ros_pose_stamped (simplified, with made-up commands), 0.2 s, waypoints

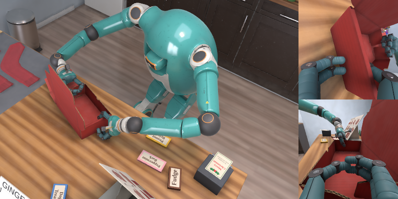R 552 -93 78, 8 98 -16, 99 -6 12, 0, tips 0 -3 127, 12 1 129, -12 0 128. L 551 98 28, 29 -73 -61, -32 -68 66, 16, tips 0 20 129, 12 -14 128, -12 -12 125. Base. Camera 1001 817 1128, -50 -48 -72, -77 63 12
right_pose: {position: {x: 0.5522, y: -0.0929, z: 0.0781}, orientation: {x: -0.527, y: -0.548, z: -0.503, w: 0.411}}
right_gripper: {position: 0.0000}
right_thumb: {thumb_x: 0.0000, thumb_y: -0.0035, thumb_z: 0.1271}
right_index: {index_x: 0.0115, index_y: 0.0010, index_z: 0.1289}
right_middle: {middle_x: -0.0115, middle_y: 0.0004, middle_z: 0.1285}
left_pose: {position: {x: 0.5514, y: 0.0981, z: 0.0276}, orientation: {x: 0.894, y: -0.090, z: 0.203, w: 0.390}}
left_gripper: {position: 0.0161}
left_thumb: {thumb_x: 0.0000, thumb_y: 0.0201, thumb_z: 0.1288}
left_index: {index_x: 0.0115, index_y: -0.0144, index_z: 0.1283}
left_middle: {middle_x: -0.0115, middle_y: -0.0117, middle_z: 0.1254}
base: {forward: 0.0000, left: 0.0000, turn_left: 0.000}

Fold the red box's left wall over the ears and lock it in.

right_pose: {position: {x: 0.5524, y: -0.0931, z: 0.0713}, orientation: {x: -0.526, y: -0.543, z: -0.504, w: 0.418}}
right_thumb: {thumb_x: 0.0000, thumb_y: 0.0031, thumb_z: 0.1224}
right_index: {index_x: 0.0115, index_y: -0.0044, index_z: 0.1256}
right_middle: {middle_x: -0.0115, middle_y: -0.0042, middle_z: 0.1257}
left_pose: {position: {x: 0.5511, y: 0.0963, z: 0.0247}, orientation: {x: 0.888, y: -0.103, z: 0.248, w: 0.373}}
left_gripper: {position: 0.0006}
left_thumb: {thumb_x: 0.0000, thumb_y: 0.0047, thumb_z: 0.1143}
left_index: {index_x: 0.0115, index_y: -0.0073, index_z: 0.1284}
left_middle: {middle_x: -0.0115, middle_y: -0.0057, middle_z: 0.1264}
